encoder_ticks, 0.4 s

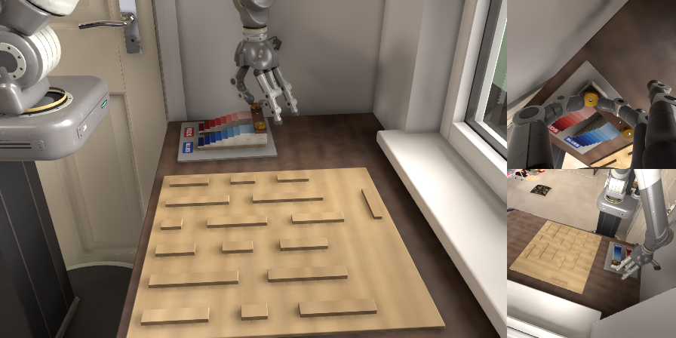R joints -2 36 38 108 -43 53 80, 500 286 73, 0 2 -100, 77 -63 -2, 19, tips 0 -23 158, 30 103 173, 0 19 160, -30 97 175. Torso joints 654. Camera 549 -877 548, -5 86 -50, 100 4 -2
2024,2455,2481,3275,1564,2651,2964,19,0,-23,158,30,103,173,0,19,160,-30,97,175,654

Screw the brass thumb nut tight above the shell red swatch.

2078,2484,2553,3273,1495,2679,2644,25,0,-26,158,30,104,173,0,22,160,-30,100,174,653
